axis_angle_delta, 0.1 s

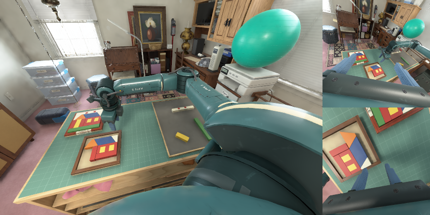R 515 -141 958, 18 3 -98, 73 -67 11, 49. L 466 192 1246, 42 -85 -33, -88 -46 8, 110. Base. Head -43 39. Camera 92 -59 1355, 57 -53 -63, -68 -73 0

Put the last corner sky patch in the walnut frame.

right position: -1.5 -5.7 0.2; rotation: 0.09 -0.65 -0.75 7.7
left position: 0.0 0.0 0.0; rotation: 0.83 -0.01 0.55 0.1
base: 0.0 0.0 0.0
